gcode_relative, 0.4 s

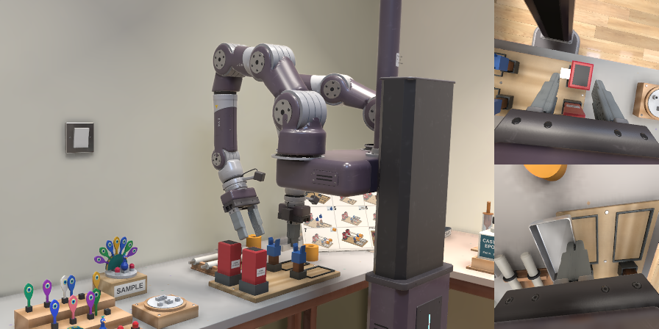R 326 -112 83, 1 0 -100, -100 -7 -1, 1. L 240 164 169, -49 0 -87, 0 100 0, 53. Base. Camera -815 1225 509, 71 -70 -10, -70 -71 2

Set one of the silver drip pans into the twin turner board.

T1 G91 G1 X-32.3 Y17.1 Z-28.5 A0.4 B0.1 C-2.8 S0.3
T2 G91 G1 X0.2 Y0.3 Z-0.1
